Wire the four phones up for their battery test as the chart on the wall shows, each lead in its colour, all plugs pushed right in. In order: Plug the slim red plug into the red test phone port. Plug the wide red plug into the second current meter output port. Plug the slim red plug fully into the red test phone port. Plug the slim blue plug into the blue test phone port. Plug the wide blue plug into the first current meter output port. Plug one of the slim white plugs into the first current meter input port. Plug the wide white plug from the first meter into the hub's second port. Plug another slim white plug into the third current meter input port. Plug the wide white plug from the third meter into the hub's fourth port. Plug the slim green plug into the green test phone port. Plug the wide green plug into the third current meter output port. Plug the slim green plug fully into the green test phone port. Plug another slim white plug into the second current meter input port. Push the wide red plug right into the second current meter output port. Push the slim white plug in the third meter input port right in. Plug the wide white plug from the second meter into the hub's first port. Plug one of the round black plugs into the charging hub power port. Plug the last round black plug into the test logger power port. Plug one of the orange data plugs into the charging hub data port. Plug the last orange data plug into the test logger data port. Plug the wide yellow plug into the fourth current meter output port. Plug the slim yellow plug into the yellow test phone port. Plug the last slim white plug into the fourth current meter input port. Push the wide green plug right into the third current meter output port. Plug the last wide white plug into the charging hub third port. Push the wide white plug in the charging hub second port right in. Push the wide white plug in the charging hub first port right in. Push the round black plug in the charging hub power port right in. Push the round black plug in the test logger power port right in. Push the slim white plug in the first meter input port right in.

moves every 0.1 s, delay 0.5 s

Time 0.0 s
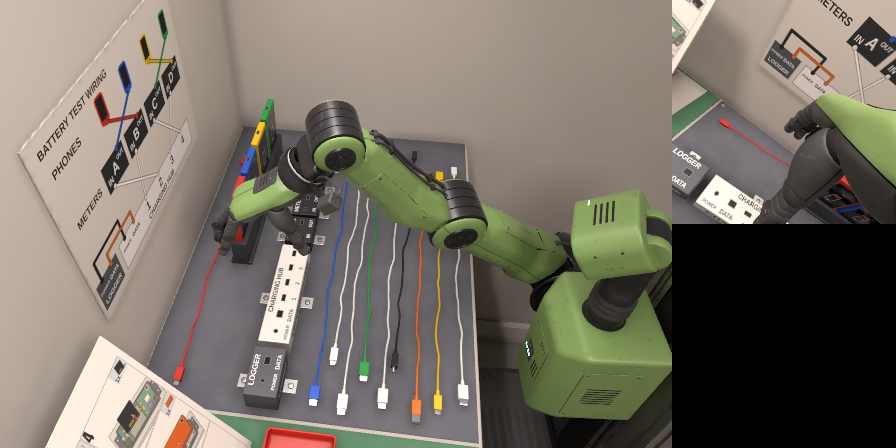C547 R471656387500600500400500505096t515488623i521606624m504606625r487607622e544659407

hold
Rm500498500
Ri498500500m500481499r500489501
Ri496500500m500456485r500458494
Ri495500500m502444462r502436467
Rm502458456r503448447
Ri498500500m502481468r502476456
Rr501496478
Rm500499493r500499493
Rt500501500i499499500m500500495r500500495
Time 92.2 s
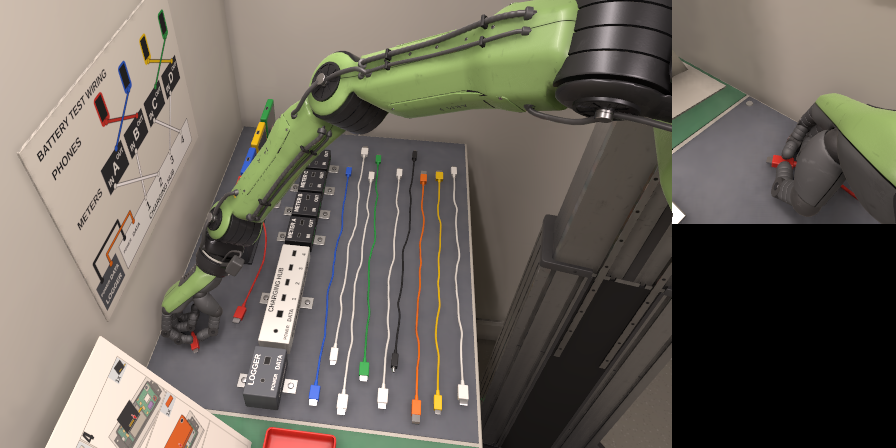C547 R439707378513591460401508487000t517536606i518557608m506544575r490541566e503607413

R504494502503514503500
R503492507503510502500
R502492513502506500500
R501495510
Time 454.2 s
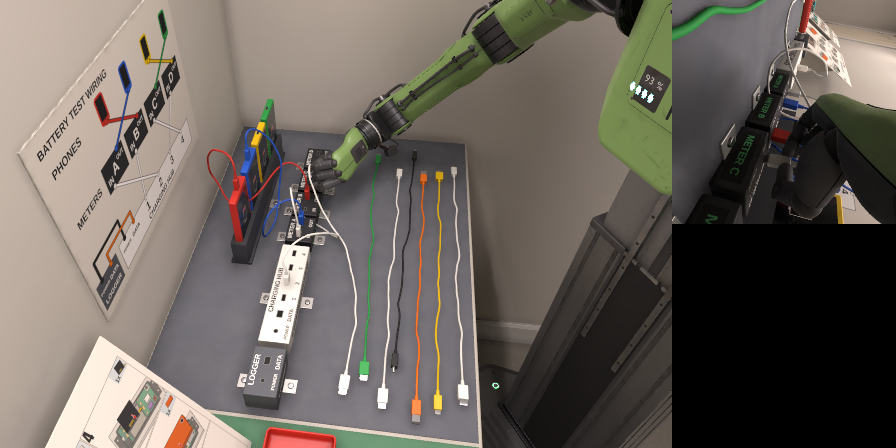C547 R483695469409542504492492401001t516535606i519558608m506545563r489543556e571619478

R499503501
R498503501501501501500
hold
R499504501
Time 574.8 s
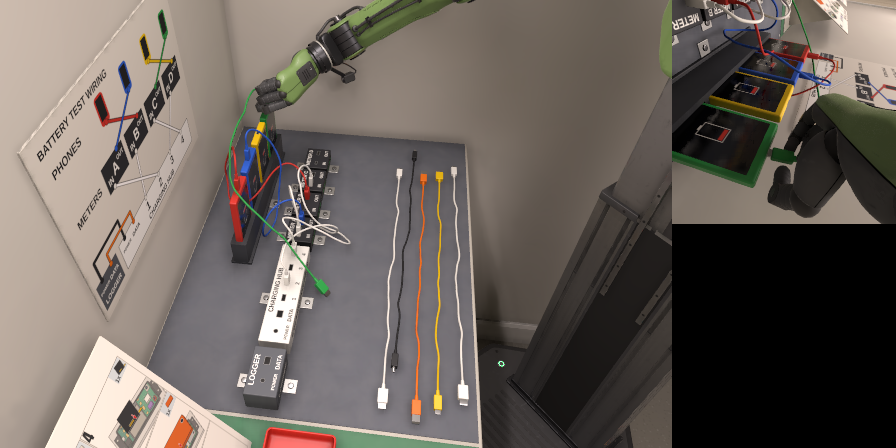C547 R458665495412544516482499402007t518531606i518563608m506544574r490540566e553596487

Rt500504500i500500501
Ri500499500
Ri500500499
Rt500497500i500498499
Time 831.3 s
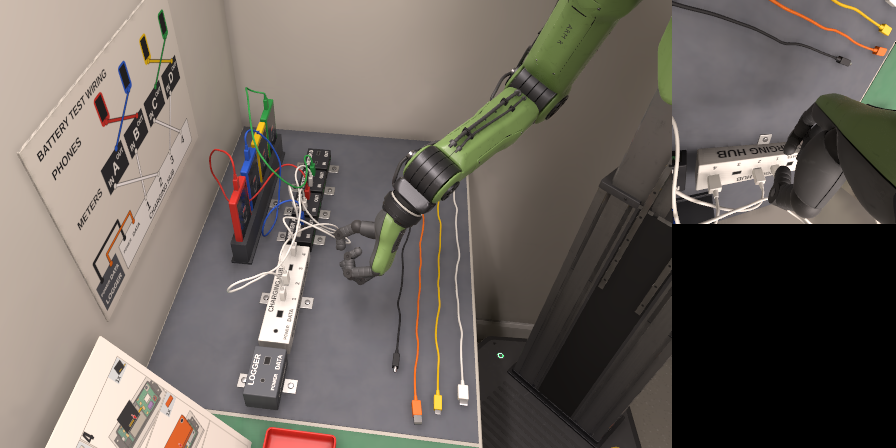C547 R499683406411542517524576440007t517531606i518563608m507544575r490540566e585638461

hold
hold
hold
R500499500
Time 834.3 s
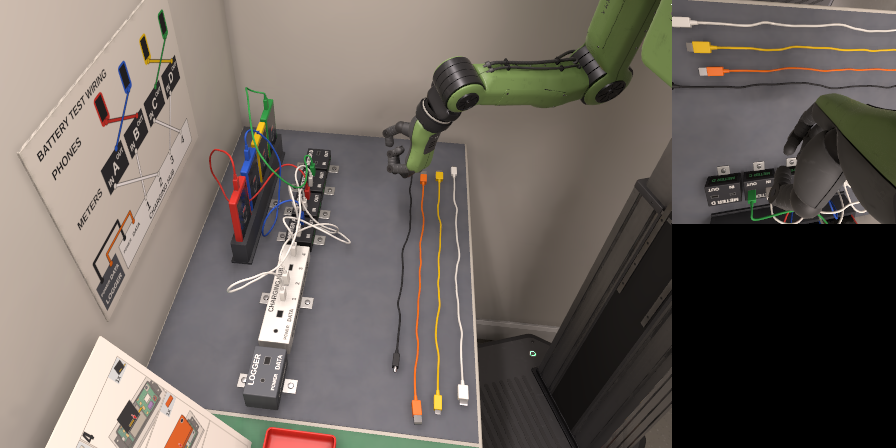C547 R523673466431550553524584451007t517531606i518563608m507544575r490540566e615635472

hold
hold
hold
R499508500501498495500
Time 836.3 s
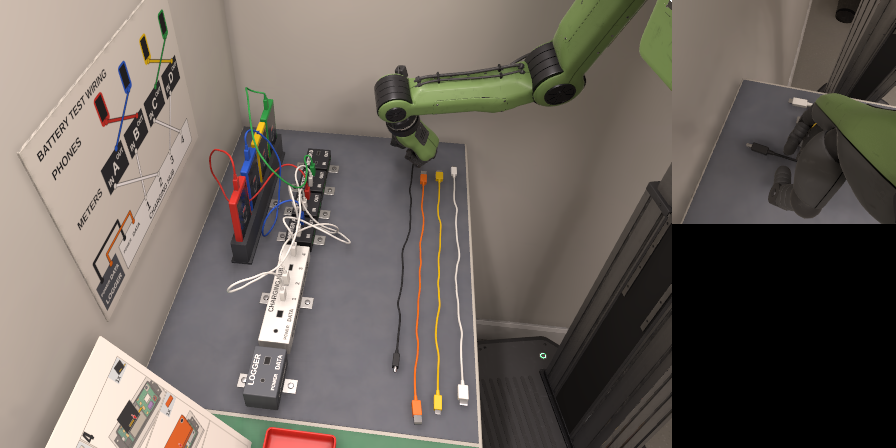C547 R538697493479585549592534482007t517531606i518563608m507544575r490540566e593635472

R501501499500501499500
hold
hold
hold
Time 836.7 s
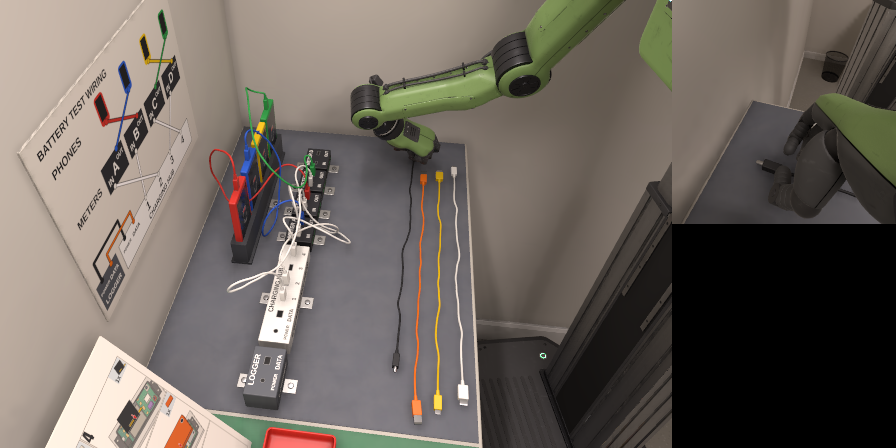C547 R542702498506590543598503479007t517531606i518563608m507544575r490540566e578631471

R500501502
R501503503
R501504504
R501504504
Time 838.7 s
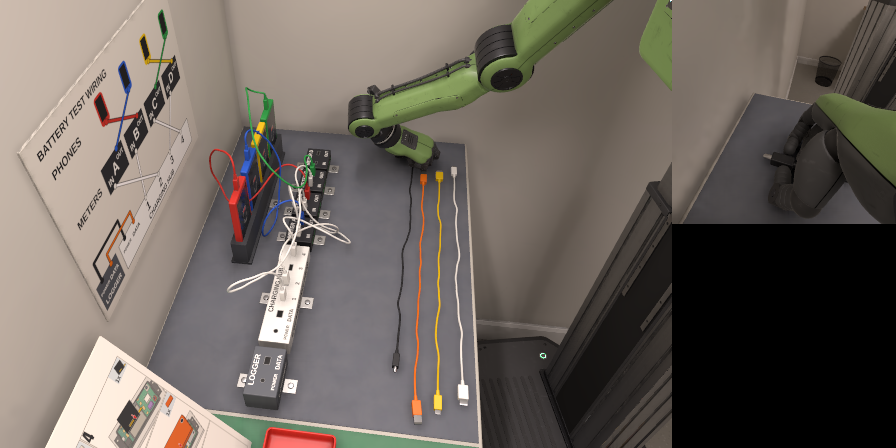C547 R543709501510590541597500476007t517531606i518563608m507544575r490540566e570628471

hold
Ri499501500
Rt499504501i500495501
Rt500504500i501495500
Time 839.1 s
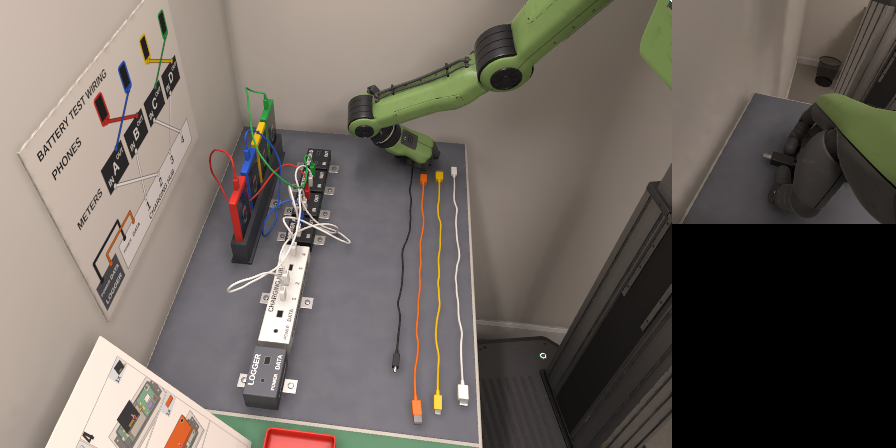C547 R543709501511591541597499476007t518531606i518563608m507544575r490540566e570628471

Rt500504500
Rt500503500i501494500
hold
Rt500501498i500497498m500500499
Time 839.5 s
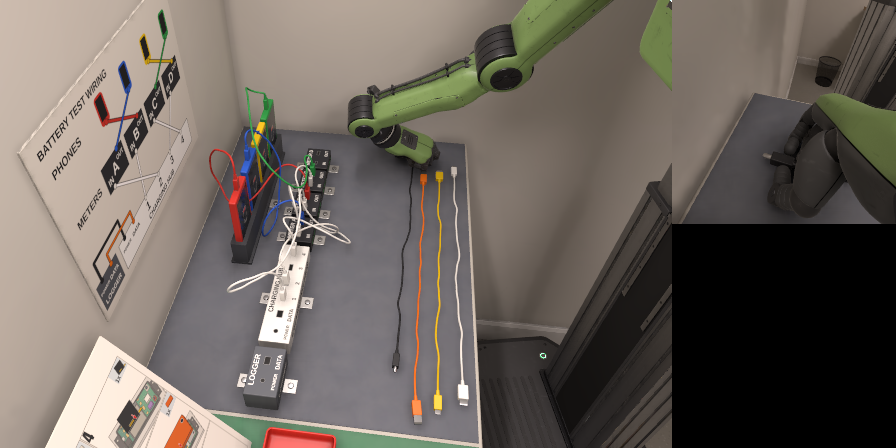C547 R543709500510591541597500476007t518531606i518563608m507544575r490540566e570628471

Rt501508495i502491494m500500497r500500498
Rt502515490i503486489r500500497
Rt501512494i502490493m500500497
R501500500t500509497i501492496m500500497r500500497
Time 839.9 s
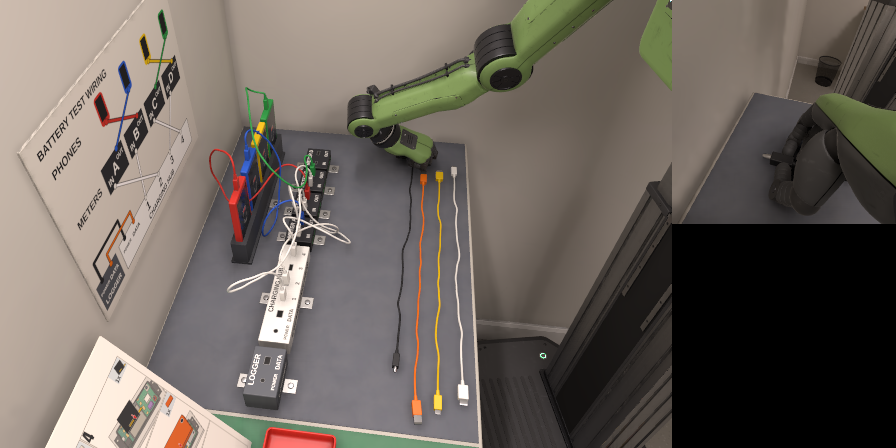C547 R543709500510591541597500476001t518534607i519558608m507544575r490540566e570628471

Rt500508497m500500497r500500497
Rm500500497
Rt500510495i501490494m500500497r500501497
Rt500508496i500492495m500500497
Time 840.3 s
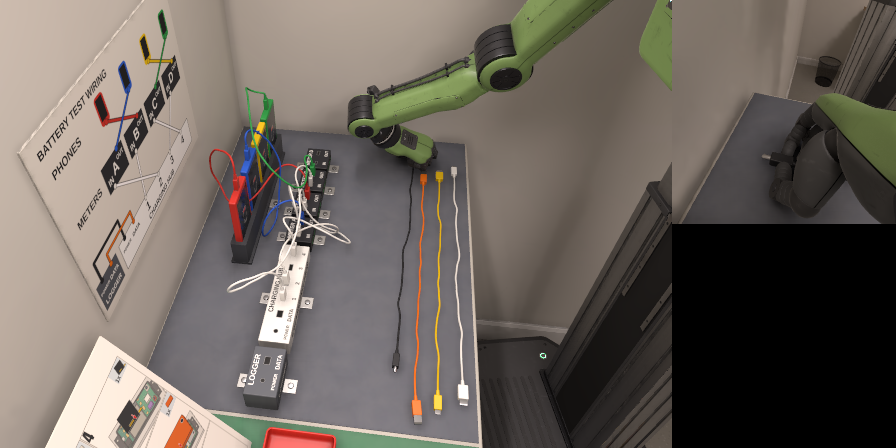C547 R543710501510591541597500476001t518535605i519556607m507544572r490540564e570628471

Rt501509496i502491495m500500497r500501497
Rt501511495i502489494m500500497r500501497
R499498500t502514493i503487492m500500497
R494489501502503499500t501512494i502488493m500501498r500501498
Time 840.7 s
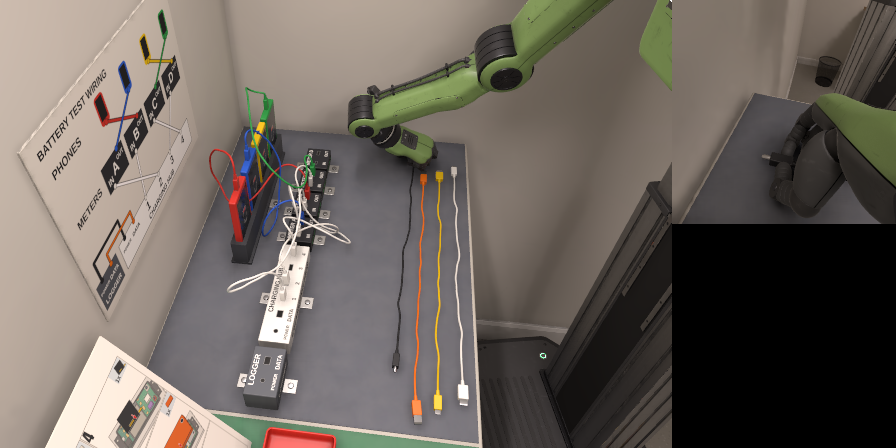C547 R543709500510591541597500476001t518535606i519556608m507544568r490540561e570628471

R487480502505506500500t501510495i502490494m500501498r500501499
R477478500508506509500t501508496i502492495
R473482496510505518500
R476486490510504524500
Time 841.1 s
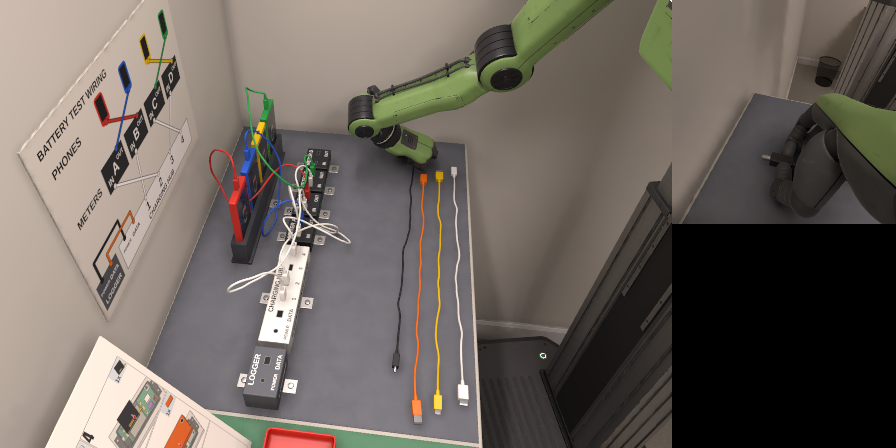C547 R544709501511590541597499476001t518535606i518556608m507544564r490542557e570628471

R480489486508503526500
R483490481505503527500t500510495i501490494
R486490477503504527500t501512494i502488493
R489490472500505527500t501510495i502490494
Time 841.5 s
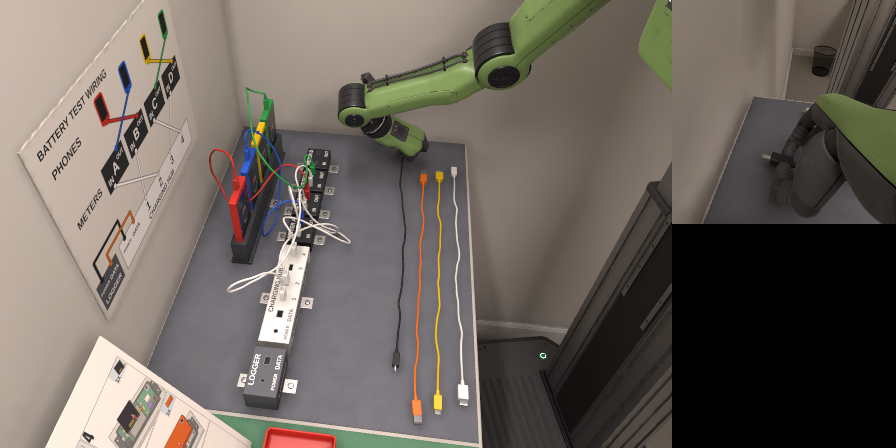C547 R536702501506587548595510470001t518535606i519557608m507545562r490543556e570627471

R492489469498505527500t501512494i502488493
R495487467495506527500t501510495i502490494
R498487466493507526500t501511494i500489493
R499488465491508525500t502510495i497491494
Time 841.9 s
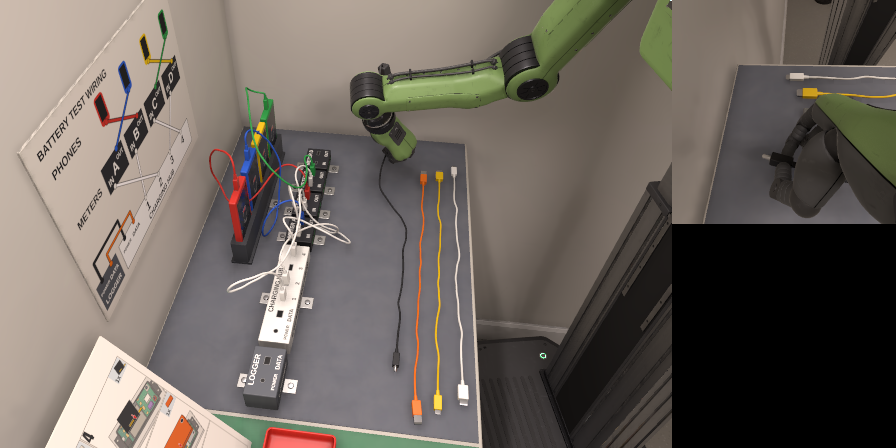C547 R526697495477579557582548468001t518535606i518557608m507545562r490543556e582633471

R500489464489509524500t502511494i501489493
R502490464487510523500t502513493i500487491
R503491467487510520500t502515491i499486490
R503494474489508515500t503517490i496485489
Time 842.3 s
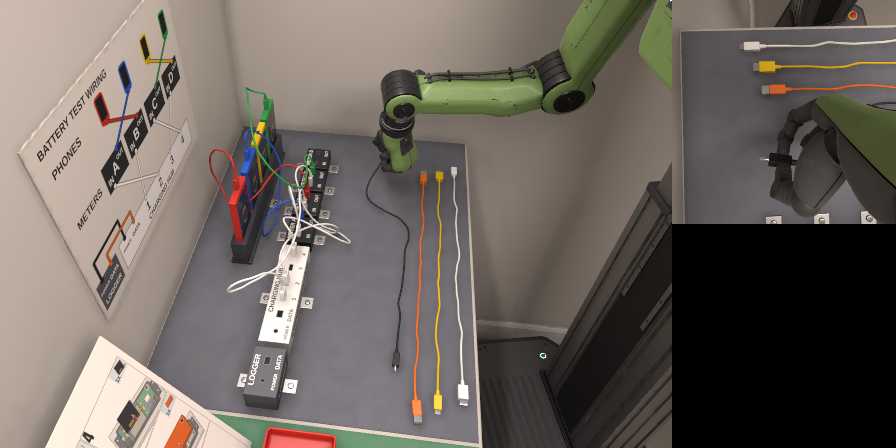C547 R522691481453567558554574459000t518535606i522556608m507545562r490543556e598637467

R501497483492505509500t504517489i500483488
R500500492496502504500t503514492i503487491
Rt502509495i502491494r500501499
Rt501508496i502492495
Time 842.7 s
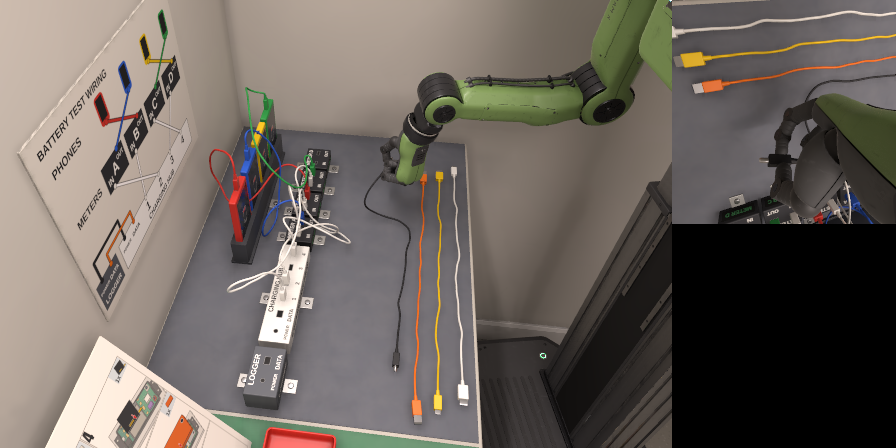C547 R522686466439557555520578440000t517535606i524555608m507545562r490543556e613639462

hold
Rr500499501
B500500506
B498500518
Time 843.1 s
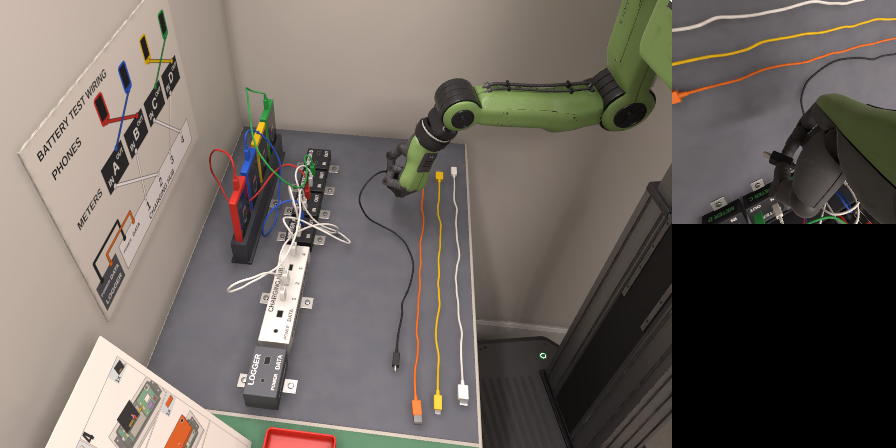C547 R522685460437555554506573432001t519535606i518556608m507545562r490543556e620639457

R500500499 B497500535
B496500550
R500499499 B495500562
B494500568
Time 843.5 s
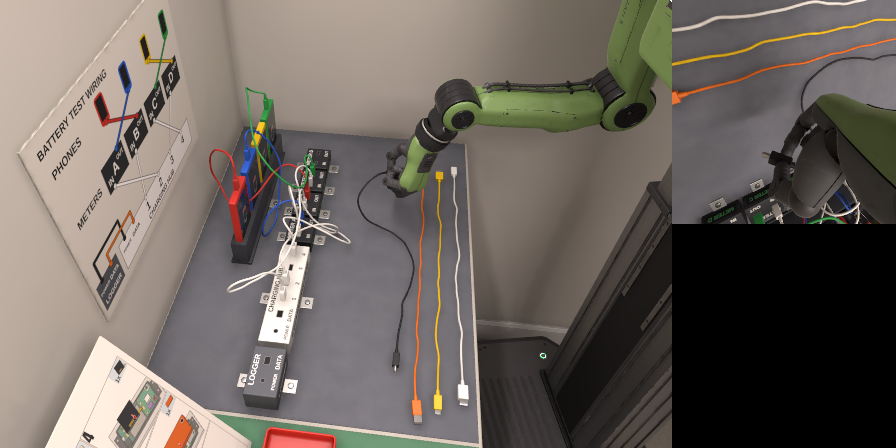C547 R523685460436555554506573432001t519535606i520556608m507545562r490543555e620639457

B494500571
R500500500 B494500569
B495500562
B496500551
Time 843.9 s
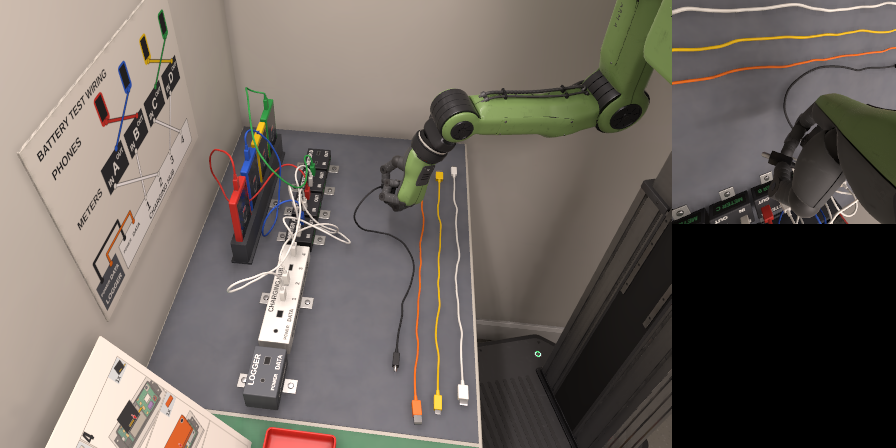C547 R519685448431555546514573433001t519535606i520556608m507545562r490543556e616639456

B497500538
B498500522
hold
R500500501
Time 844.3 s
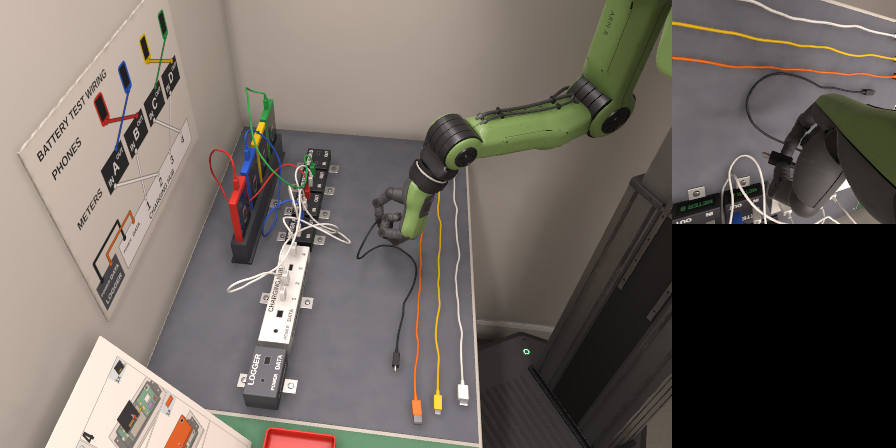C547 R515685425423555531528573438001t519535606i520556608m507545562r490543556e609639453

hold
hold
hold
R491499493496503503500
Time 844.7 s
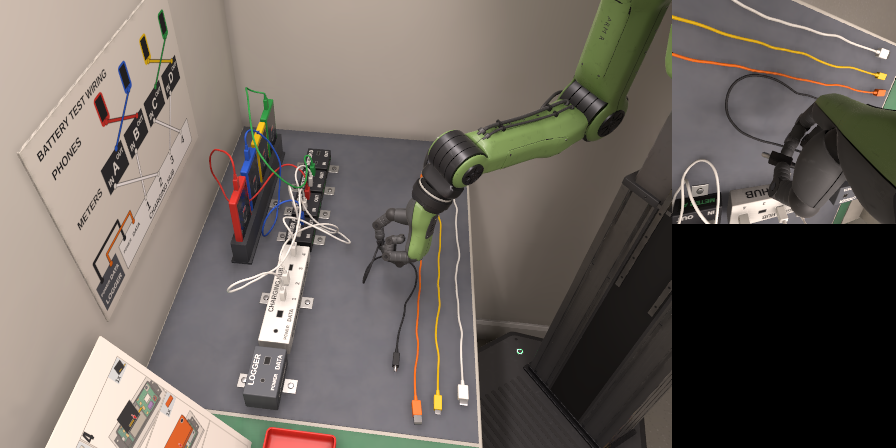C547 R515685414420555523534573441001t519535606i520556608m507545562r490543556e605639450

R481498486491506507500
R472497478486508510500
R468497473482510512500t500509495
R469497469479511512500
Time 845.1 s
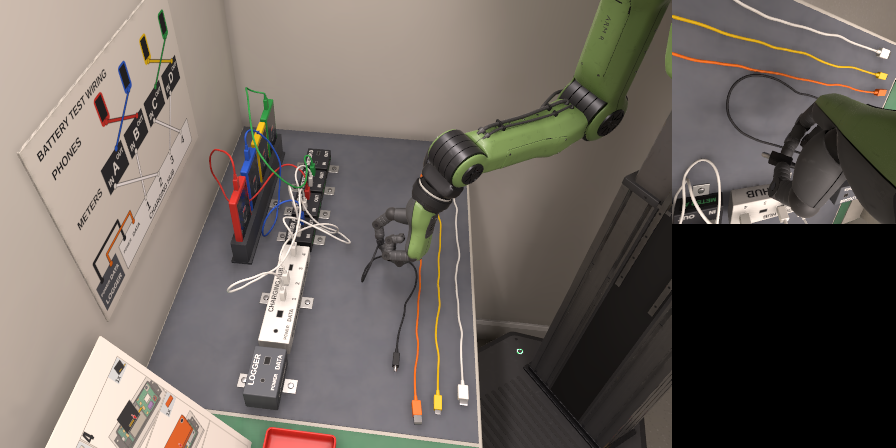C547 R515685414420555524533573441001t519535606i520556608m507545562r490543556e605639451

R473498468477511511500t500511494i501490493
R478500467476511509500t501513493i501488492
R481502467475510508500t502515492i503486491
R484504466475509507500t502516491i503485490
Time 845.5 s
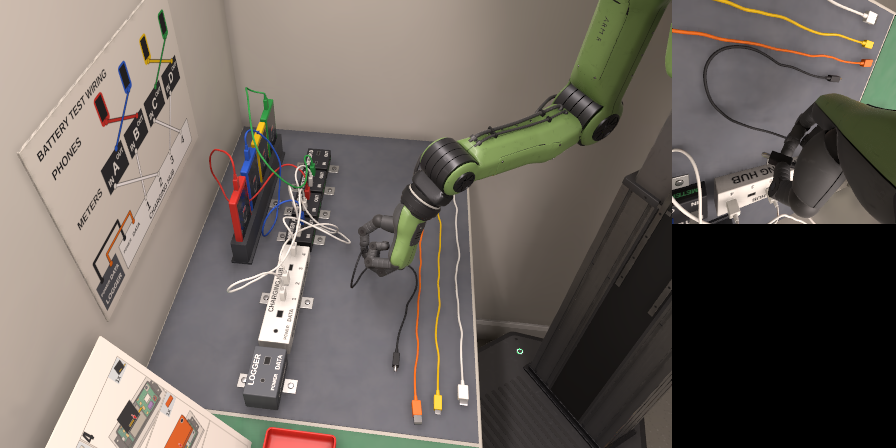C547 R506684408416550524519566428001t519535606i520556608m507545562r490543556e603639448

R486505466475509506500t502517490i501483488
R485508467475508505500t502518489
R483511471478507504500
R483511482486504502500
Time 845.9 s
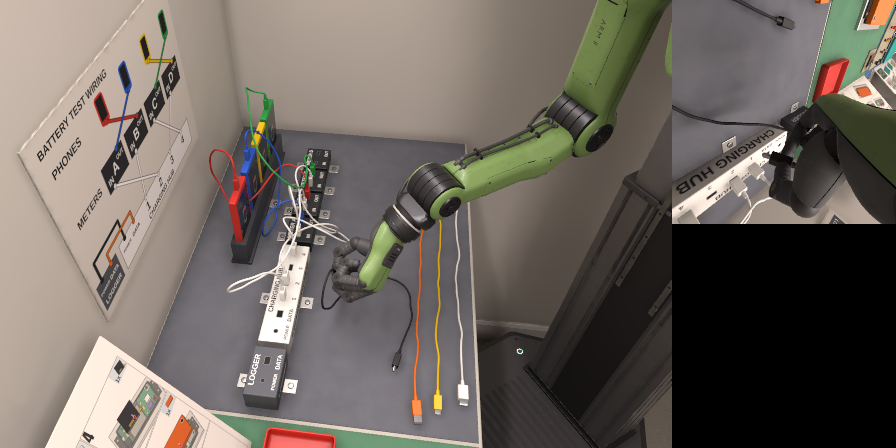C547 R494683395413545522497540408001t519535606i521556608m507545562r490543556e598640441

R484508494495502500500
R490504499t502516491i503485490
Rt501512494i502489493r500501499
Rt500508496i501492495
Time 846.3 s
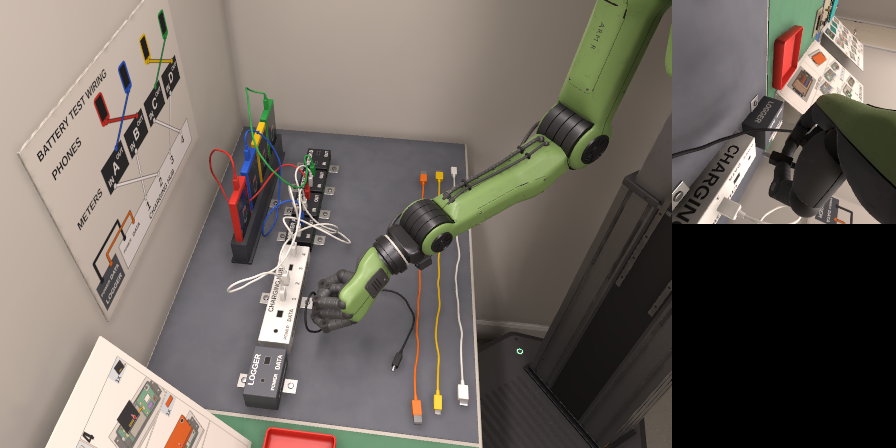C547 R487686381412545517483504402001t519535606i519556608m507545562r490543556e593640433

R501500500
hold
Rr500499501
hold
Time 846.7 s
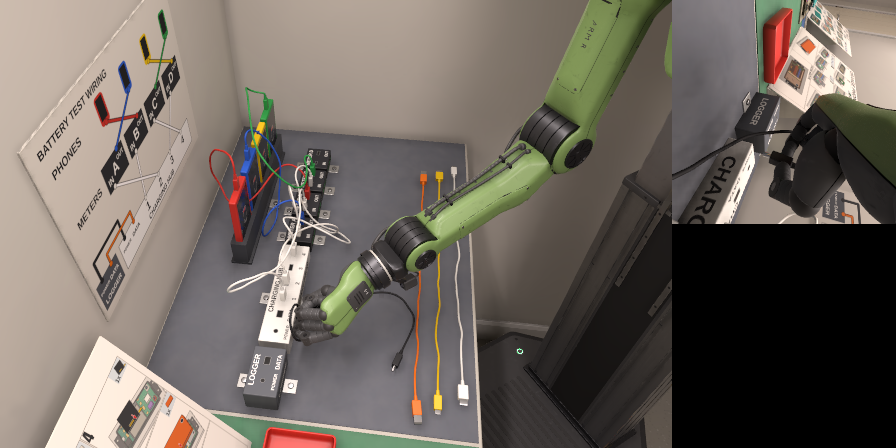C547 R481689378412545516480496402001t519535607i519556608m507545562r490543556e585638429

hold
hold
hold
hold
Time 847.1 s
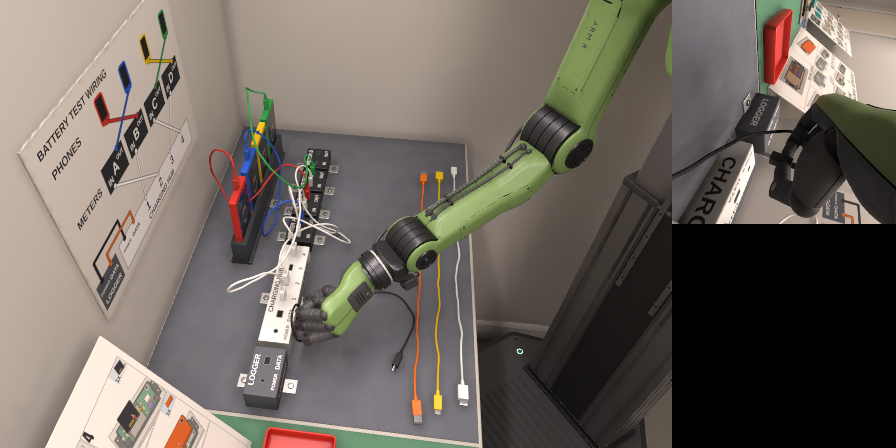C547 R481689378412545516480496402001t519535607i518556608m507545562r490544555e585638429

R500500499
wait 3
R494505499505498501500
R488509500510497502500t501509495
R486509501508498501500i502491494
R488507501t500510495i502490495
R490504501
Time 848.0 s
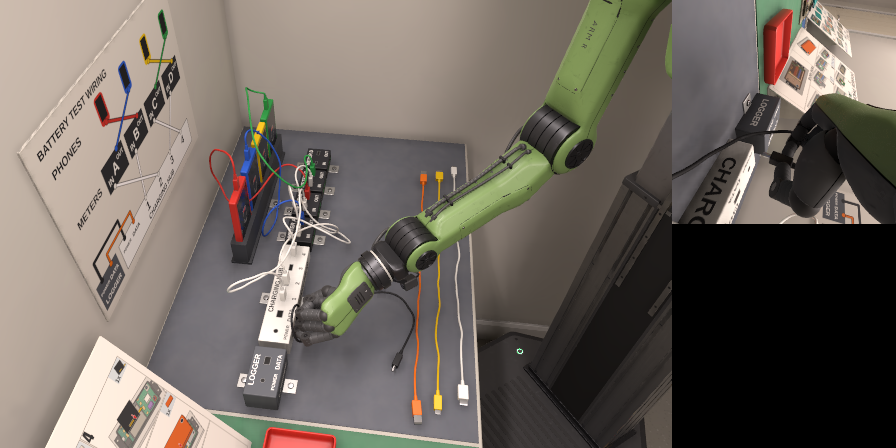C547 R481689378412545516480496402001t519535607i518556608m507545562r490543556e585638429

R490502502
R490500501
R490500501500500500500
R492500501500500500500
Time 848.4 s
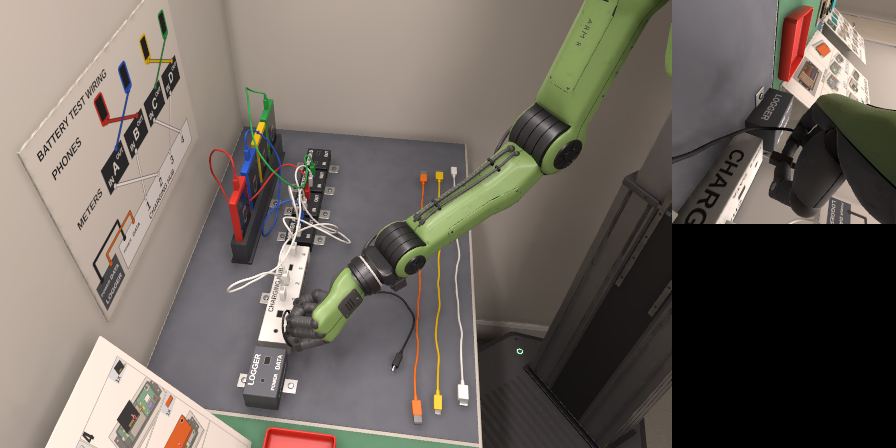C547 R477692378411542518483505402001t519535606i519556608m507545562r490543556e580637427

R495500500
R498500500500500500500
hold
hold
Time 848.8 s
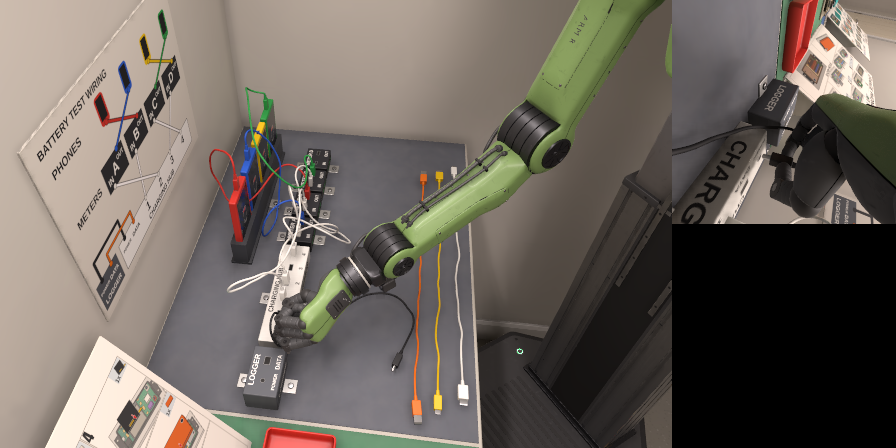C547 R472693379411542518482505402001t518535606i519556609m507545562r490543556e575636426

R500500500
R500500500499500500500
R500500500495502501500
R501500501491503502500
R501501501493502502500
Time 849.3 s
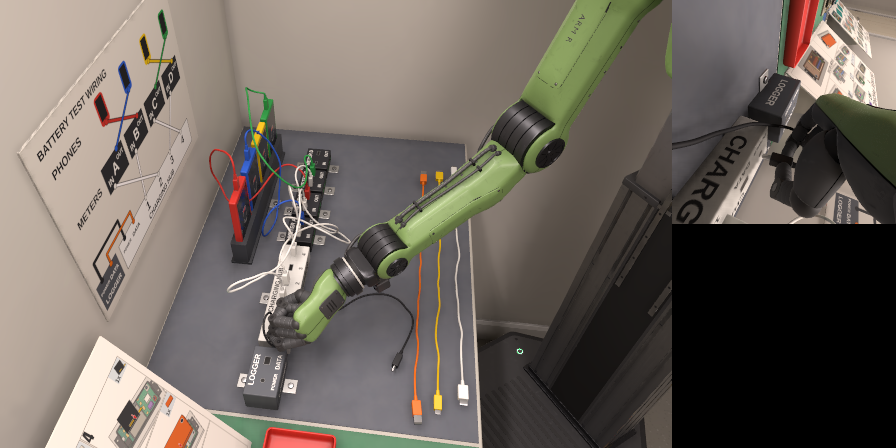C547 R471693379411542519482505402001t518535606i519556609m507545562r490543556e573635426

hold
R500501500
hold
R500501500
R499501500
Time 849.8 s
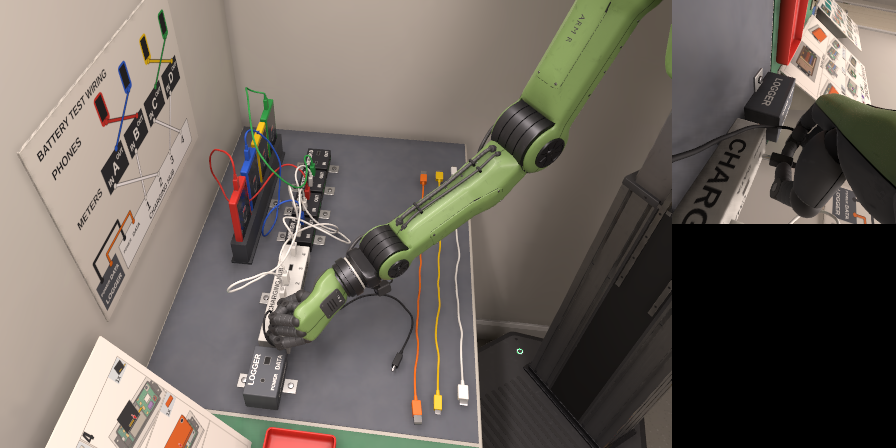C547 R471693379411542518479497402001t518535606i519556609m507545562r490543556e573635426

R500501500
R501501500
hold
R500502500
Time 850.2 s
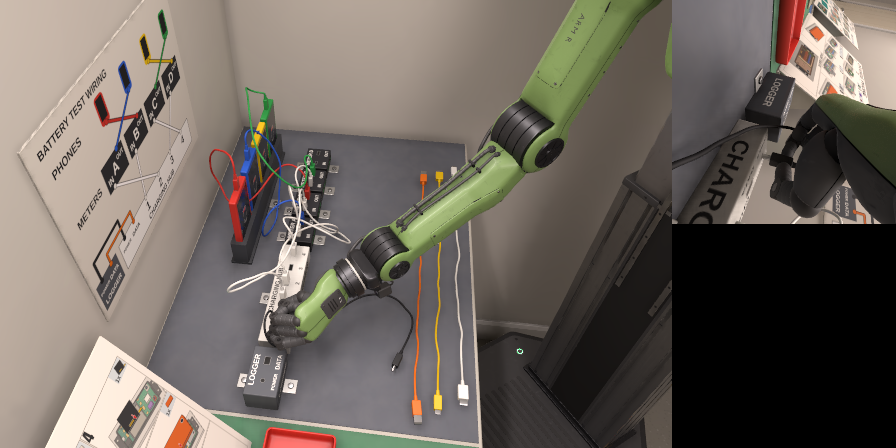C547 R471694379411542517479496402001t518535606i519556609m507545562r490543556e572635426

hold
hold
R501502501t502512493i503487492
Rt502514492i503486491
